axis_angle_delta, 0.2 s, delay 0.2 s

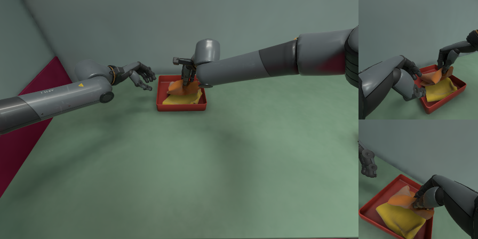R 718 -25 115, 6 20 -98, 100 5 7, 0, tips 17 40 125, 24 55 126, 6 55 127, -13 47 121. L 674 114 138, 10 -64 -76, -96 12 -23, 33, tips 17 -22 123, 26 -71 125, 6 -71 125, -15 -71 121. Base. Head 0 49. Camera 128 0 538, 66 0 -75, 0 -100 0

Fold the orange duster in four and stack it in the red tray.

right position: 0.2 0.0 0.4; rotation: 0.88 -0.46 -0.10 1.1; gripper: 0.0; thumb: 0.2 2.3 -0.8; index: -0.1 -1.3 -0.5; middle: 0.0 -1.1 -0.5; ring: 0.0 0.0 0.0
left position: 0.0 0.0 0.0; gripper: 3.2; thumb: 0.0 0.0 0.0; index: 0.0 0.0 0.0; middle: 0.0 0.0 0.0; ring: 0.0 0.0 0.0
base: 0.0 0.0 0.0
